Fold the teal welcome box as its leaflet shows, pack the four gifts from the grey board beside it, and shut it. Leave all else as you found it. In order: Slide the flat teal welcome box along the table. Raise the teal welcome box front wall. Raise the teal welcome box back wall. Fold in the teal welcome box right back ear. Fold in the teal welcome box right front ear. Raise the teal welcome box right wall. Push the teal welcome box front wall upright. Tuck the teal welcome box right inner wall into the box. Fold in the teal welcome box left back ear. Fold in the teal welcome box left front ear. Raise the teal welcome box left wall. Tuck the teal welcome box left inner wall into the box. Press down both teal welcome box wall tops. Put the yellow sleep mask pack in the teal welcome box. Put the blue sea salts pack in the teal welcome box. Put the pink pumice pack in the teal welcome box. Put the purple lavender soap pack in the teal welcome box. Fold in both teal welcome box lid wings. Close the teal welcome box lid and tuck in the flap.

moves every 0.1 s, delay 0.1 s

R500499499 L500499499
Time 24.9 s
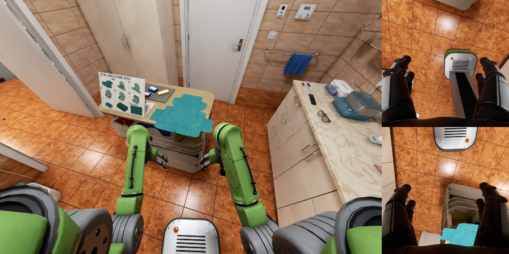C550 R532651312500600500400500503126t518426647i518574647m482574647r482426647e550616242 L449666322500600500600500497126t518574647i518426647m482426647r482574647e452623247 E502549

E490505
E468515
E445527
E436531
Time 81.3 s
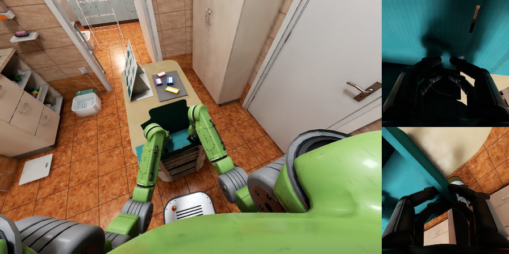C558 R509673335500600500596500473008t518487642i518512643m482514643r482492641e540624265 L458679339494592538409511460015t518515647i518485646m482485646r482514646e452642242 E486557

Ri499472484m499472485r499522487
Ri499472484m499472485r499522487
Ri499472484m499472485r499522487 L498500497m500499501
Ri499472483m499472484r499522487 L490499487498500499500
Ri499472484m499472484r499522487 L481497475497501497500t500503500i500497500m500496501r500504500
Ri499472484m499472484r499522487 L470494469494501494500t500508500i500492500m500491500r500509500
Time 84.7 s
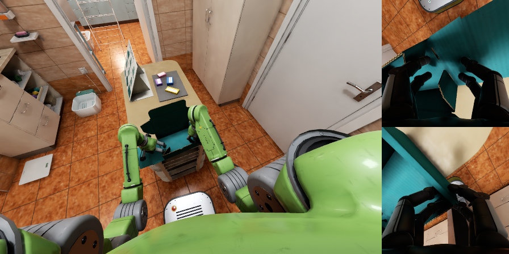C558 R509674334500600500596500474009t518487642i518512643m482514643r482492641e540624265 L447678319526596512403526504057t518536647i518463646m482464647r482536646e448641238 E486557

Ri498473484m498472484r498522487 L465495461479480496500i500501500
Ri498473484m498472484r498522487 L469494461477484495500
Ri498473484m498472484r498522487 L472495463477486495500
Ri498473484m498472484r498522487 L481495472483490497500
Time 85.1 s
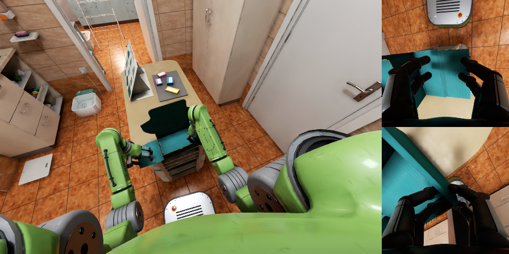C558 R509673335500600500596500473009t518487642i518512643m482514643r482492641e541624265 L433676303531595494409528470056t518536647i518464646m482464647r482536646e445629239 E486557

Ri498473484m498472484r498522487 L492497485491495499500
Ri498473484m498472484r498522487
Ri498473484m498472484r498522487
Ri498473484m498472484r498522487
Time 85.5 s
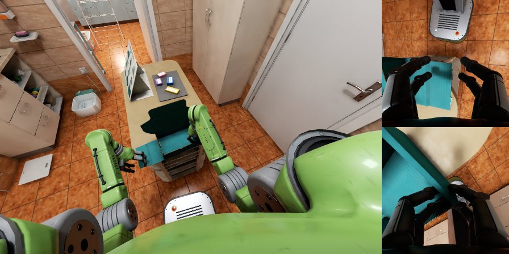C558 R509673335500600500596500473009t518487642i518512643m482514643r482492641e541624265 L429675297534593485412526461056t518536647i518464646m482464647r482536646e445623239 E486557

Ri498473484m498472484r498522487
Ri498473484m498472484r498522487 L501502498501500499500
Ri498473484m498472484r498522487 L503515494502500495500e501506495
Ri498473484m498472484r498522487e500500500 L507525492503500492500e503510492
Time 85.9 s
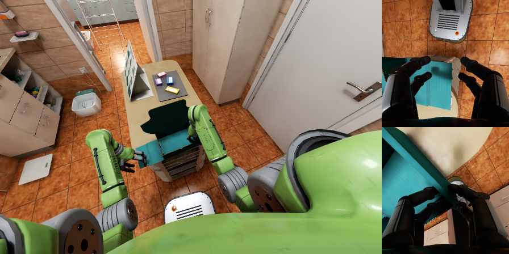C558 R509673335500600500596500473009t518487642i518512643m482514643r482492641e540624265 L430676297535593485412527461056t518536647i518464646m482464647r482536646e445624238 E486557

Ri498473484m498472484r498522487 L515520497503500494500e504507493
Ri498473484m498472484r498522487 L520505505
Ri498473484m498472484r498522487 L519486508500500501500
Ri498473484m498472484r498522487 L516471508499499502500
